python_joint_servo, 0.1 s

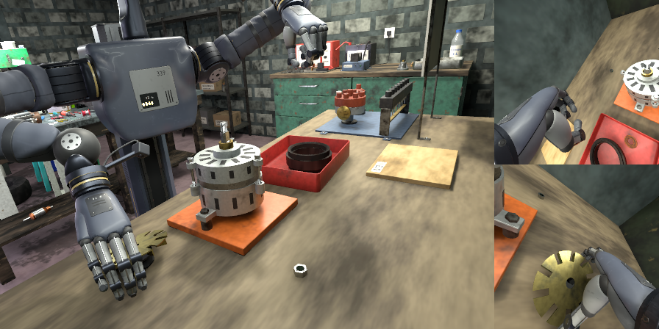R joints 91 64 -109 121 41 -60 78, 520 -266 7, 4 0 -100, 100 -8 4, 96, tips 15 -31 112, 21 124 112, 4 124 114, -13 125 110, -29 119 90. L joints 134 52 -110 112 94 -67 47, 513 184 274, 1 0 -100, -97 25 -1, 7, tips 18 -32 107, 18 -63 108, 6 -43 74, -10 -40 66, -21 -39 60. Torso joints 607. Camera 1002 -344 345, -75 55 -37, 62 78 -9
right.servo_j([1.597, 1.118, -1.907, 2.106, 0.722, -1.054, 1.368])
right.gripper.move(0.096)
right.move_thumb(0.015, -0.031, 0.112)
right.move_index(0.021, 0.124, 0.112)
right.move_middle(0.004, 0.124, 0.114)
right.move_ring(-0.013, 0.125, 0.110)
right.move_little(-0.029, 0.119, 0.090)
left.servo_j([2.338, 0.909, -1.926, 1.963, 1.634, -1.176, 0.812])
left.gripper.move(0.007)
left.move_thumb(0.018, -0.032, 0.107)
left.move_index(0.018, -0.063, 0.108)
left.move_middle(0.006, -0.043, 0.074)
left.move_ring(-0.010, -0.040, 0.066)
left.move_little(-0.021, -0.039, 0.060)
torso.move(0.607)

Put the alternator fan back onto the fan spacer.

right.servo_j([1.595, 1.110, -1.904, 2.094, 0.724, -1.052, 1.367])
right.move_middle(0.004, 0.125, 0.114)
right.move_little(-0.029, 0.121, 0.089)
left.gripper.move(0.006)
left.move_thumb(0.017, -0.032, 0.107)
left.move_index(0.018, -0.062, 0.108)
left.move_middle(0.006, -0.043, 0.075)
left.move_little(-0.021, -0.039, 0.059)
